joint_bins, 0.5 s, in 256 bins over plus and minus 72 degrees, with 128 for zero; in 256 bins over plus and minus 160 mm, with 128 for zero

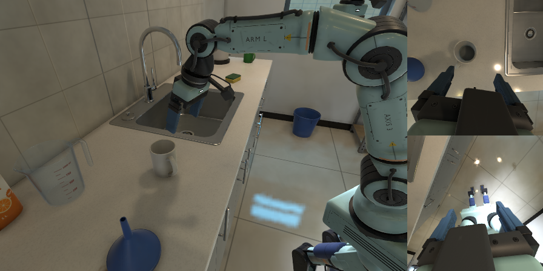R joints -64 24 -26 54 -10 111 34, 297 2 327, 0 0 -100, 0 -100 0, 94. L joints 34 2 -6 76 -7 65 -10, 303 550 188, 27 17 -95, 53 -85 0, 94. Torso joints 302. Camera -193 726 481, 75 -36 -55, -43 -90 0

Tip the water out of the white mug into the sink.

128 128 128 128 128 128 128 255 129 132 125 140 125 104 141 255 128
